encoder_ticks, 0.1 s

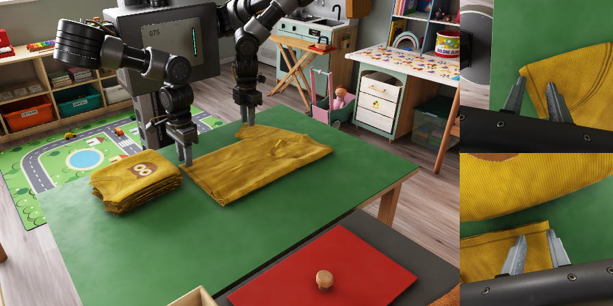R joints 106 17 -116 119 -64 4 94, 438 -131 30, 0 0 -100, -100 -8 0, 32. L joints 117 12 -132 143 -48 -9 122, 328 168 29, 0 0 -100, 100 8 0, 32. Torso joints 588. Base. Camera 1337 -475 626, -75 41 -52, 51 86 -5
3258,2242,726,3401,1320,2090,3123,32,3375,2186,549,3680,1506,1943,3441,32,588,0,0,2048

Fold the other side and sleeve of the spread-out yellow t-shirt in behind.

3246,2240,720,3395,1323,2079,3118,32,3348,2194,562,3674,1481,1934,3442,32,590,0,0,2048
